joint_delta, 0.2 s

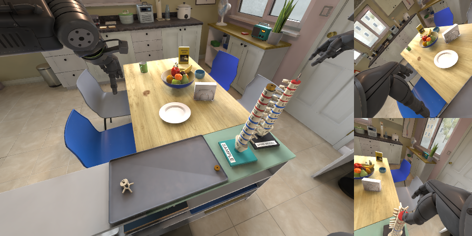R joints 120 71 -97 59 93 -70 29, 568 -569 462, 23 33 -92, 83 -56 0, 26, tips 12 13 105, 12 66 105, 5 37 62, -8 34 55, -18 32 50. L joints 132 35 -115 101 90 -67 65, 555 119 435, 0 0 -100, -100 0 0, 81, tips 13 10 103, 18 -89 104, 3 -90 105, -11 -90 102, -24 -88 86. Torso joints 740. Base. Head -8 44. Camera 135 -14 664, 71 -10 -70, -14 -99 0

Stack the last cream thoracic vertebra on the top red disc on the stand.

R566479484595459443608501t500500500i500500500m500500500r500500500l500501500 L500500500499500500499500 B500500500 E500500
